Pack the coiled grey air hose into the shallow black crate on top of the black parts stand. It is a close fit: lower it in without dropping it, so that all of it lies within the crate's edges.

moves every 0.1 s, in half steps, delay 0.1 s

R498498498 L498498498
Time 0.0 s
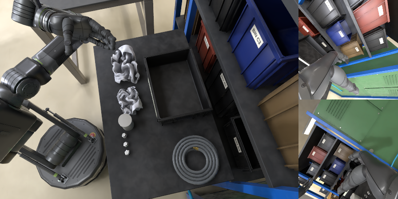C569 R416650212546485588588497453096t515488623i521606624m504606625r487607622l472604602e308701163 L458603325551496414418469452096t515512623i521394624m504394625r487393622l472396602e420664393

hold
L502498498
L508500500500500502500
R500500500 L516502501497500504500
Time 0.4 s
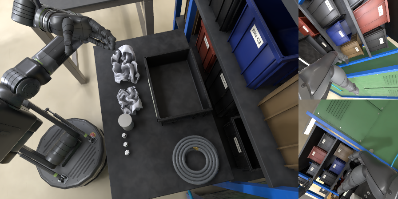C569 R416650212546485588588497453096t515488623i521606624m504606625r487607622l472604602e308701163 L458603325551496414418470452096t515512623i521394624m504394625r487393622l472396602e420664393

L522504500497500505500
L528506502495500505500
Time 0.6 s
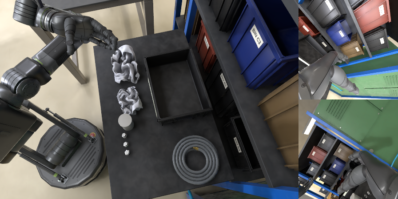C569 R416650212546485588588497453096t515488623i521606624m504606625r487607622l472604602e308701163 L460603325551495414418468453096t515512623i521394624m504394625r487393622l472396602e420665393

L533508500495502507500e507514493
L540512502494502509500e510514490
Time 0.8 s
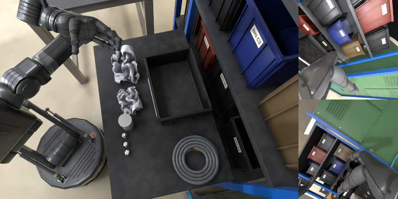C569 R416650212546485588588497454096t515488623i521606624m504606625r487607622l472604602e308701163 L463604325551495414419465453096t515512623i521394624m504394625r487393622l472396602e420666392

L547516501494500509500e510516490
L553522498494500511500e510518490
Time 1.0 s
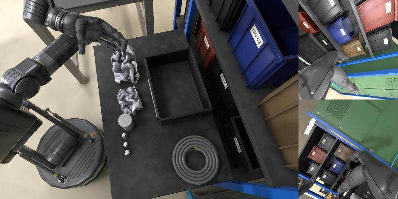C569 R416650212546485588588497454096t515488623i521606624m504606625r487607622l472604602e308701163 L468606326551495414420461455096t515512623i521394624m504394625r487393622l472396602e421668391

L560524498494500511500e510518490
L566530497493500513500e510520490
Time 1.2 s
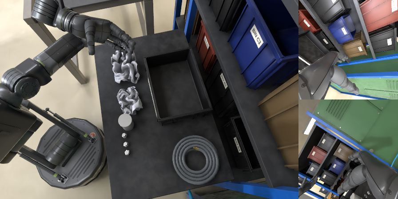C569 R416650212546485588588497454096t515488623i521606624m504606625r487607622l472604602e308701163 L472608326551495414421458455096t515512623i521394624m504394625r487393622l472396602e422669391

L569536493493500513500e513520486
L574542488495500513500e516522483
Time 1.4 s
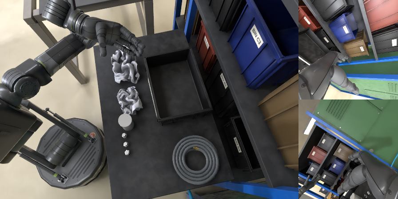C569 R416650212546485588588497453096t515488623i521606624m504606625r487607622l472604602e309701163 L481612325551496414423452457096t515512623i521394624m504394625r487393622l472396602e424671389

L577550485495500513500e516520481
L577558481497500516500e516522481
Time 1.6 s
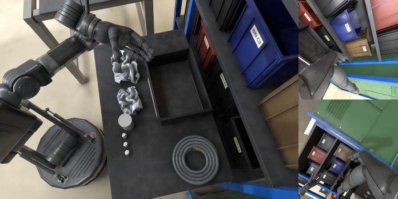C569 R416650212546485588588497453096t515488623i521606624m504606625r487607622l472604602e308701163 L489616324551497414426448458096t515512623i521394624m504394625r487393622l472396602e425673387

L580566475497502516500e519522477
L580570469499502514500e522520474
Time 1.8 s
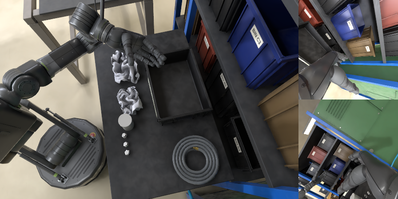C569 R416650212546485588588497453096t515488623i521606624m504606625r487607622l472604602e308701163 L497623322551498414428443459096t515512623i521394624m504394625r487393622l472396602e427676385

L579580463501500515500e522520472
L576584456504500513500e525518468
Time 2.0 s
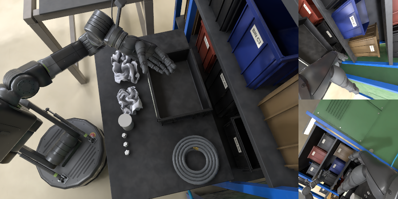C569 R416650212546485588588497453096t515488623i521606624m504606625r487607622l472604602e308701163 L504629319550500413430440460096t515512623i521394624m504394625r487393622l472396602e428677383

L573590449505502513500e525514468
L568596444510502512500e525512466
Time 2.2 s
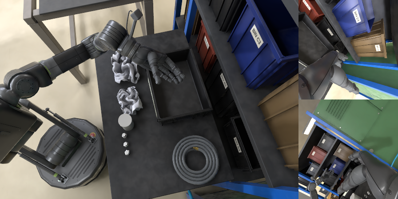C569 R416650212546485588588497453096t515488623i521606624m504606625r487607622l472604602e308701163 L514641314549505413434437459096t515512623i521394624m504394625r487393622l472396602e432680378

L563598441512502511500e526510464
L555598438515504509500e526508462
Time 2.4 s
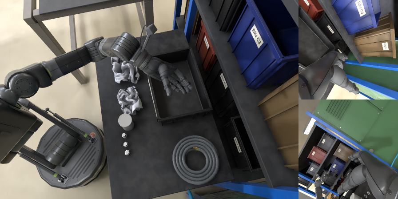C569 R416650212546485588588497453096t515488623i521606624m504606625r487607622l472604602e308701163 L521651308548510413436436457096t515512623i521394624m504394625r487393622l472396602e435681375

L549600437517504507500e526506462
L544600435519504506500e526504460
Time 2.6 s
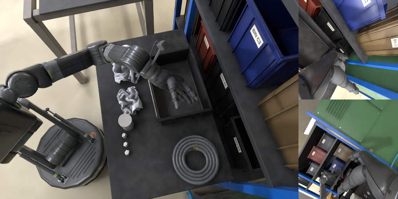C569 R416650212546485588588497453096t515488623i521606624m504606625r487607622l472604602e308701163 L527662301546516413438436455096t515512623i521394624m504394625r487393622l472396602e437681371

L537598436522506504500e526500460
L533594439524506501500e527498458
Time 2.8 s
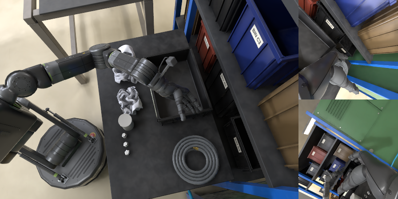C569 R416650212546485588588497453096t515488623i521606624m504606625r487607622l472604602e308701163 L531670296545521413438437453096t515512623i521394624m504394625r487393622l472396602e439682369

L528590442527506499500e524494460
L525582448527508497500e522492460
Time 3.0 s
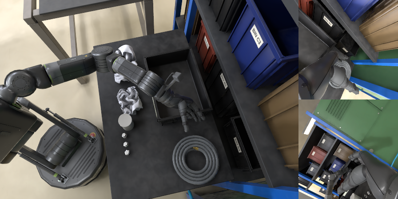C569 R416650212546485588588497453096t515488623i521606624m504606625r487607622l472604602e309701163 L535684288542531415437443448096t515512623i521394624m504394625r487393622l472396602e443681362

L522578453527508495500e522490460
L518572459530508494500e520488461
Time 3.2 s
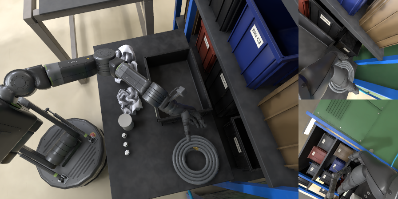C569 R416650212546485588588497453096t515488623i521606624m504606625r487607622l472604602e308701163 L538692283540539417434448445096t515512623i521394624m504394625r487393622l472396602e445680358

L517564467530508492500e520486463
L518554473528510491500e517484465
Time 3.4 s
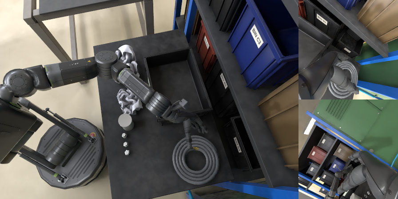C569 R416650212546485588588497453096t515488623i521606624m504606625r487607622l472604602e308701163 L540701279538546420432456442096t515512623i521394624m504394625r487393622l472396602e447679354

L518548479529510489500e517484467
L517540485529508487500e517482467
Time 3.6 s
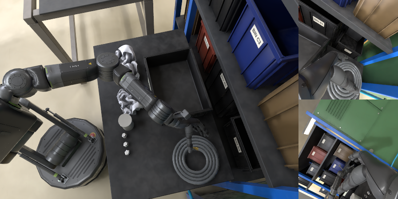C569 R416650211546485588588497453096t515488623i521606624m504606625r487607622l472604602e308701163 L542707276537553424428465440096t515512623i521394624m504394625r487393622l472396602e449677351

L518534491529508487500e515482468
L519524496527508489500e512482470
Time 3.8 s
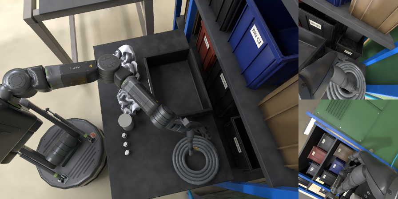C569 R416650211546485588588497453096t515488623i521606624m504606625r487607622l472604602e308701163 L544711275537559429425474439096t515512623i521394624m504394625r487393622l472396602e450675348

L518518500527508489500e512482472
L516512501525508489500e509484475
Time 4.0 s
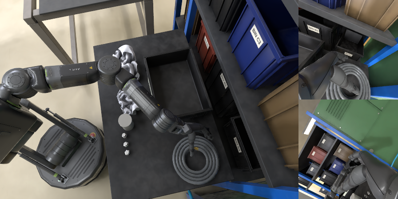C569 R416650211546485588588497453096t515488623i521606624m504606625r487607622l472604602e308701163 L546714275537564433422483440096t515512623i521394624m504394625r487393622l472396602e451673345

L518506504523506488500e506484479
L516502503518506489500e508484481
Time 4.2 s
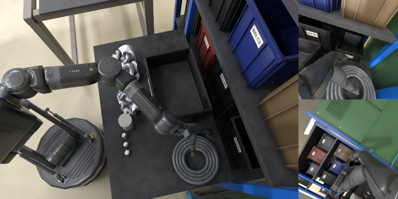C569 R416650211546485588588497453096t515488623i521606624m504606625r487607622l472604602e308701163 L548716275538568438420492441096t515512623i521394624m504394625r487393622l472396602e452672343

L513502505518506489500e506486483
L513498507516504491500e503488486
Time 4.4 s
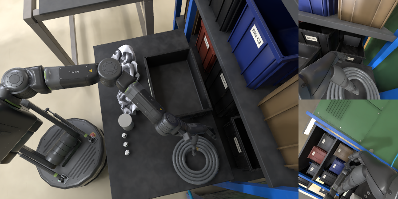C569 R416650211546485588588497453096t515488623i521606624m504606625r487607622l472604602e308701163 L550716276540571442418499443096t515512623i521394624m504394625r487393622l472396602e453670341

L509494506512504492500e504490489
L507496505509502496500e504494491
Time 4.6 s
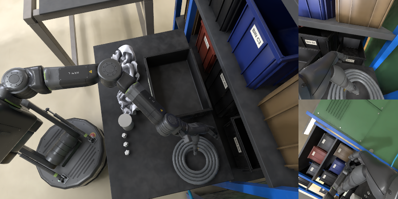C569 R416650212546485588588497454096t515488623i521606624m504606625r487607622l472604602e308701163 L552716277541573445417504444096t515512623i521394624m504394625r487393622l472396602e453669340

L505496503507502497500e502496492
hold
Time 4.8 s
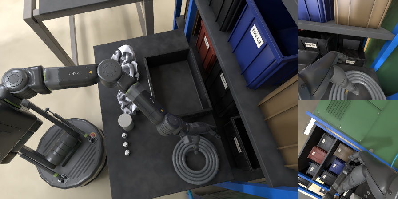C569 R416650212546485588588497454096t515488623i521606624m504606625r487607622l472604602e308701163 L553717277542574447417507445096t515512623i521394624m504394625r487393622l472396602e453668340

L500496502502500498500
hold
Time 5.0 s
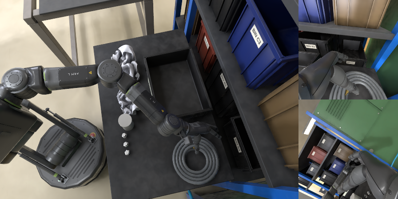C569 R416650211546485588588497454096t515488623i521606624m504606625r487607622l472604602e308701163 L553716277542574447417508445096t515512623i521394624m504394625r487393622l472396602e453668339

hold
hold
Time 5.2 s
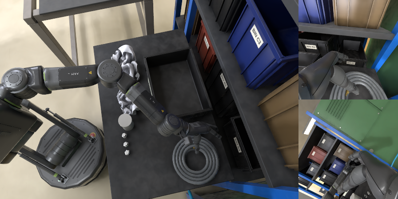C569 R416650211546485588588497454096t515488623i521606624m504606625r487607622l472604602e308701163 L553716277542574448417509445096t515512623i521394624m504394625r487393622l472396602e453668339

hold
hold
L496494501
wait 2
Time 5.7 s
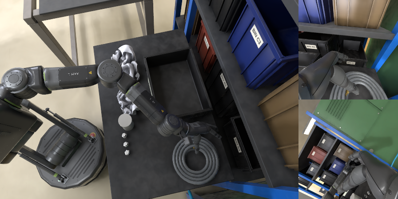C569 R416650211546485588588497454096t515488623i521606624m504606625r487607622l472604602e308701163 L553716278542574448417509445096t515512623i521394624m504394625r487393622l472396602e453668340

L498496500
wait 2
L513512488505500503500t500496501i500505501m500505500r500505500l500503502
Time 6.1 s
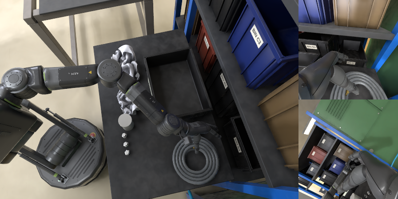C569 R416650211546485588588497454096t515488623i521606624m504606625r487607622l472604602e308701163 L553716278542574448417509445096t515512623i521394624m504394625r487393622l472396602e453668340

L527530477511498506500
L526554475518498512500i500505501m500505500r500505500l500503502
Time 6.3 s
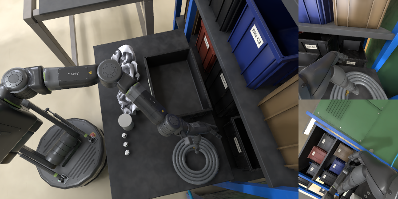C569 R416650212546485588588497454096t515488623i521606624m504606625r487607622l472604602e308701163 L555718276541576450417509445096t515510624i521398625m504396625r488396622l472397603e454669332

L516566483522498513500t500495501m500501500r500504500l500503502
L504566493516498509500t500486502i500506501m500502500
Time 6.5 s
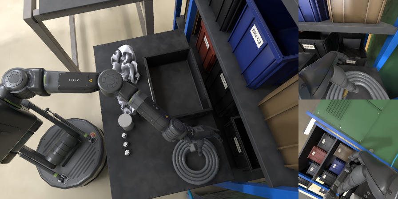C569 R416650211546485588588497453096t515488623i521606624m504606625r487607622l472604602e308701163 L557725274537581455417508445094t515508624i521400625m504399625r488399622l472399604e453673322

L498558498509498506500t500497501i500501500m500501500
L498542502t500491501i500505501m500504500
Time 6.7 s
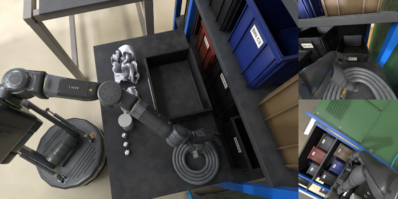C569 R416650211546485588588497454096t515488623i521606624m504606625r487607622l472604602e308701163 L558732273535585460417509445084t515500626i521403626m504400625r488401622l472401605e452676315

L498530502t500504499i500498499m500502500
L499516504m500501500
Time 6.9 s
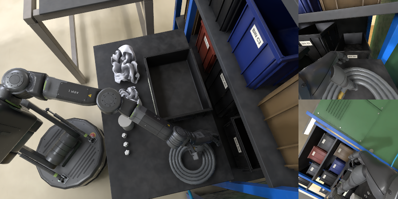C569 R416650211546485588588497454096t515488623i521606624m504606625r487607622l472604602e308701163 L558735273534585460417508445087t516503625i521403626m504401625r488401622l472401605e451677313

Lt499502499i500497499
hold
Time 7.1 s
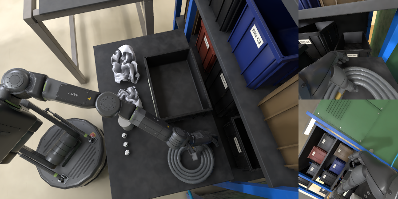C569 R416650211546485588588497453096t515488623i521606624m504606625r487607622l472604602e308701163 L557738273534585461417508445092t514509624i521403626m504402625r488401622l472401605e451679310

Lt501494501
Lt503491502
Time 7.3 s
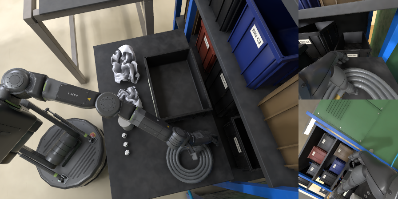C569 R416650211546485588588497454096t515488623i521606624m504606625r487607622l472604602e308701163 L557738273534585461416508446096t513512622i521401625m504402625r488401622l472401605e450679310

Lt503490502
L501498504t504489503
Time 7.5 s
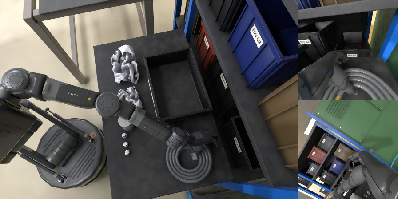C569 R416650211546485588588497454096t515488623i521606624m504606625r487607622l472604602e308701163 L557738273534585461416508446095t512511622i521401625m504402625r488401622l472401605e450679310

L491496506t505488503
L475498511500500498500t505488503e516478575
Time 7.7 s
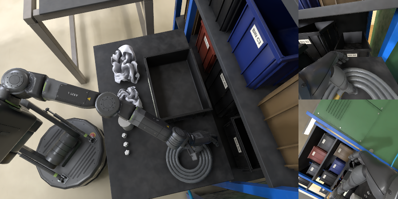C569 R416650211546485588588497454096t515488623i521606624m504606625r487607622l472604602e308701163 L557738273534585461416508446094t513510623i521401625m504402625r488401622l472401605e451679313

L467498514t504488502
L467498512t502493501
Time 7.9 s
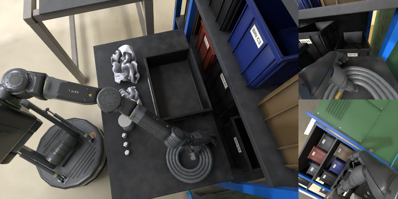C569 R416650211546485588589497454096t515488623i521606624m504606625r487607622l472604602e308701163 L555738273534585461416509446088t516504625i521401625m504402625r488401622l472401605e452677318

L476494505t500498500
L487494502t498505499
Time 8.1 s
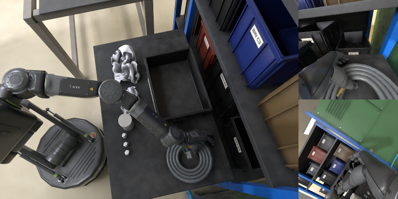C569 R416650212546485588588497454096t515488623i521606624m504606625r487607622l472604602e308701163 L552738275535585461416509446081t518498625i521401625m504402625r488401622l472401605e453675326

Lt498507499
Lt498506499
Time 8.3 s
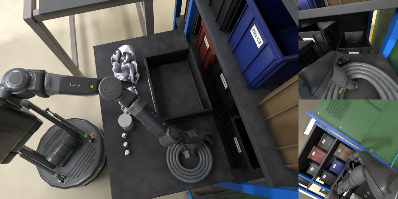C569 R416650211546485588588497454096t515488623i521606624m504606625r487607622l472604602e308701163 L551738275535585461416509446084t517500625i521401625m504402625r488401622l472401605e453675326

hold
Lt499497500i500504500m500503500r500503500
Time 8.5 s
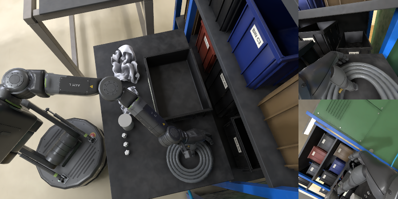C569 R416650211546485588588497453096t515488623i521606624m504606625r487607622l472604602e308701163 L551738275535585461416509446088t516504624i521401625m504402625r488401622l472401605e453675326

Lt499495500i500506500m500505500r500505500l500502501
Lt500495500i500506500m500505500r500505500
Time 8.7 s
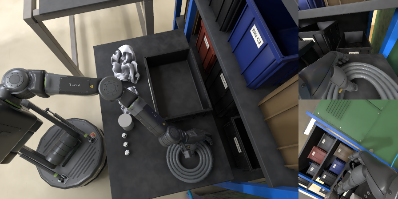C569 R416650211546485588588497454096t515488623i521606624m504606625r487607622l472604602e308701163 L551738275535585461416509446082t515501625i521405625m504404625r488404622l472401605e453675326

Lt500496500i500505500m500505500r500505500
Lt500495500i500506500m500505500r500505500l501503501
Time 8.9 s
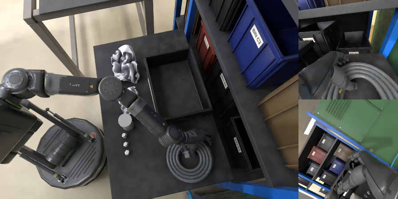C569 R416650211546485588588497454096t515488623i521606624m504606625r487607622l472604602e308701163 L551738275535585461416509446076t515499624i521408625m504407625r488407622l472403606e453675326

Lt500495500i500506500m500505500r500505500
Lt500496500i500501500m500505500r500505500
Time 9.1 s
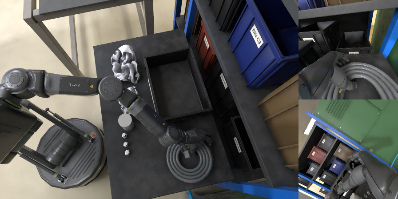C569 R416650211546485588588497454096t515488623i521606624m504606625r487607622l472604602e308701163 L551738275535585461416509446072t515497624i521410625m504409625r488409622l472404607e453675326

Lt500496500m500499500r500505500l500503502
Lt500496500m500498500r500505500l500508502
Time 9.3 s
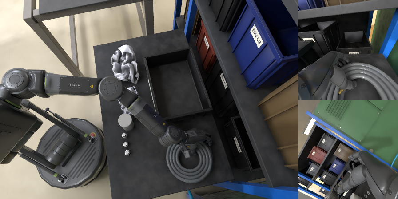C569 R416650211546485588588497454096t515488623i521606624m504606625r487607622l472604602e308701163 L551738275535585461416509446068t515494624i521411625m504411625r488413622l473405607e453675326

Lt500496500r500505500l500511502
Lt500496500r500505500l500504501
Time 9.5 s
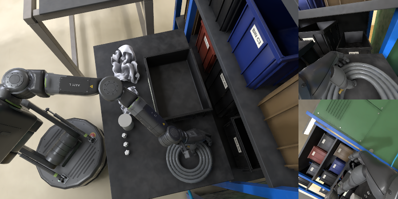C569 R416650211546485588588497454096t515488623i521606624m504606625r487607622l472604602e308701163 L551738275535585461416509446067t515492624i521411625m504409625r488415622l473414610e453675326

Lt500492500i500505500m500503500r500501500l500500499
Lt502473496i500516499m500508499r500504500
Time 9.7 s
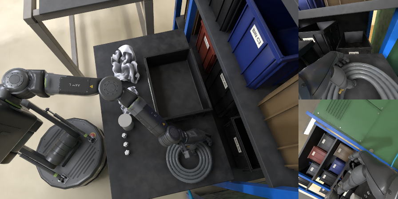C569 R416650211546485588588497454096t515488623i521606624m504606625r487607622l472604602e308701163 L551738275535585461416509446067t515492624i521411625m504409625r488416622l473414610e453675326

Lt504455488i499525498m500513499r500506499
L498494502t504450484i499528497m500514498r500508499
L498484502t505450483i499530496m500516498l500501500
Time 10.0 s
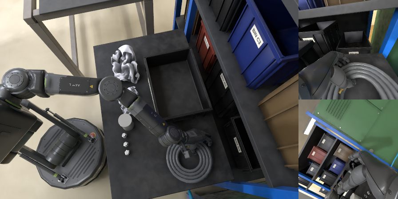C569 R416650211546485588588497453096t515488623i521606624m504606625r487607622l472604602e308701163 L551738275534585461416509446061t515488624i521413625m504411625r487416621l473414609e453675326

L500468502i500531495m500517498l500504500
L500446502t505450482r501508499
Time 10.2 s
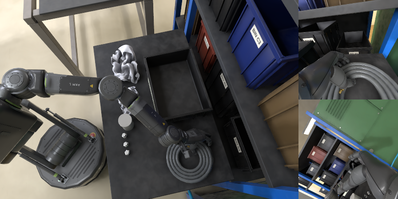C569 R416650211546485588588497454096t515488623i521606624m504606625r487607622l472604602e308701163 L551736275535585461416509446061t514488625i521413625m504412625r487416621l473415609e453674327

L497426504
L494402511
